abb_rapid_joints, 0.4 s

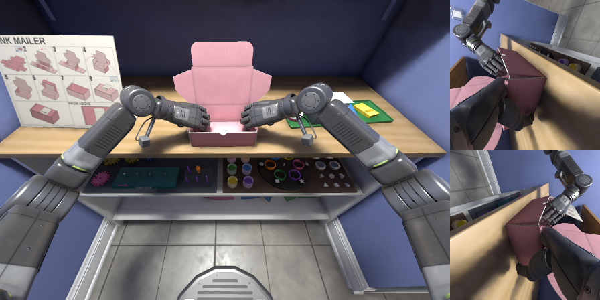R joints 72 37 -52 91 82 -61 -72, 616 -107 880, 63 9 -77, -17 98 -2, 33, tips 15 23 124, 21 71 125, 4 71 125, -13 71 122, -28 74 110. L joints 67 35 -46 92 77 -65 -73, 615 106 874, 63 -8 -77, 17 98 3, 32, tips 15 -23 124, 21 -70 125, 4 -70 125, -13 -71 121, -28 -73 109. Torso joints 188. Base. Head 0 40. Camera 153 0 1268, 66 0 -75, 0 -100 0
T_ROB_R: MoveAbsJ [71.7,37.1,-51.9,91.4,81.9,-60.7,-72.3], vmax, fine, tool0;
T_ROB_R: g_MoveTo 32.8;
T_ROB_R: Set_thumb [15.0,23.2,124.3];
T_ROB_R: Set_index [21.1,70.9,125.1];
T_ROB_R: Set_middle [4.0,71.0,125.0];
T_ROB_R: Set_ring [-12.8,70.9,121.6];
T_ROB_R: Set_little [-27.8,73.6,109.6];
T_ROB_L: MoveAbsJ [67.4,34.5,-45.9,91.8,77.5,-64.6,-73.0], vmax, fine, tool0;
T_ROB_L: g_MoveTo 31.6;
T_ROB_L: Set_thumb [14.5,-23.3,124.3];
T_ROB_L: Set_index [20.8,-69.5,125.0];
T_ROB_L: Set_middle [3.9,-70.2,125.1];
T_ROB_L: Set_ring [-12.9,-70.8,121.4];
T_ROB_L: Set_little [-27.5,-73.0,109.3];
Set_torso [188.2];
Set_base [0.0,0.0,0.0];
Set_head [0.1,40.0];

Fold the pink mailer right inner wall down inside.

T_ROB_R: MoveAbsJ [71.5,37.3,-51.4,91.4,82.6,-60.9,-73.1], vmax, fine, tool0;
T_ROB_R: g_MoveTo 32.4;
T_ROB_R: Set_thumb [15.3,23.4,124.4];
T_ROB_R: Set_index [21.1,70.7,125.1];
T_ROB_R: Set_middle [4.0,71.1,124.9];
T_ROB_R: Set_ring [-12.7,71.0,121.5];
T_ROB_R: Set_little [-27.6,73.6,109.6];
T_ROB_L: MoveAbsJ [67.6,34.6,-45.1,91.9,78.2,-64.8,-72.9], vmax, fine, tool0;
T_ROB_L: g_MoveTo 31.5;
T_ROB_L: Set_thumb [14.4,-23.4,124.3];
T_ROB_L: Set_index [20.4,-70.1,125.2];
T_ROB_L: Set_middle [3.9,-70.2,124.9];
T_ROB_L: Set_ring [-12.9,-70.2,121.3];
T_ROB_L: Set_little [-27.5,-73.5,109.3];
Set_torso [186.5];
Set_base [-0.1,0.0,0.0];
